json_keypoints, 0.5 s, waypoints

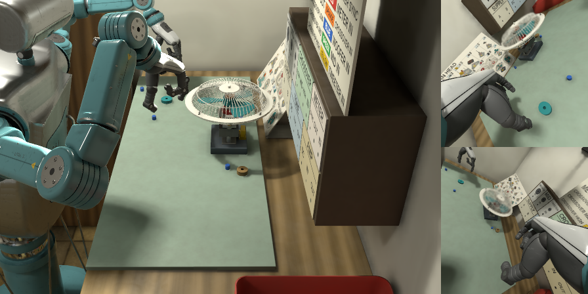R 469 -164 1145, 0 0 -100, 71 71 0, 40, tips 15 9 115, 15 84 117, 6 44 74. L 409 502 946, -3 -5 -100, -89 46 0, 49, tips 16 -3 125, 15 -90 126, 6 -44 74. Base. Camera 573 -1144 1671, 1 84 -54, 100 -1 1
{"right": {"points": [468.1, -163.8, 1264.6, 447.3, -184.8, 1144.5, 489.7, -142.6, 1144.7], "thumb": [15.3, 9.2, 115.2], "index": [14.8, 84.5, 116.7], "middle": [6.0, 43.6, 74.4]}, "left": {"points": [412.7, 508.7, 1066.2, 378.6, 518.0, 946.4, 439.6, 486.5, 946.3], "thumb": [15.7, -3.2, 124.5], "index": [15.4, -90.0, 125.9], "middle": [6.5, -43.7, 73.8]}, "base": [0.0, 0.0, 0.000]}

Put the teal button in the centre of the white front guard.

{"right": {"points": [467.8, -163.9, 1264.6, 447.4, -184.5, 1144.5, 488.9, -143.2, 1144.6], "thumb": [15.1, 9.3, 115.2], "middle": [6.0, 43.4, 75.3]}, "left": {"points": [417.4, 533.3, 1035.3, 378.8, 504.0, 921.9, 433.3, 488.5, 921.5], "thumb": [14.7, -9.8, 124.5], "index": [15.4, -81.2, 125.7], "middle": [6.5, -43.7, 73.9]}, "base": [0.0, -0.1, 0.000]}
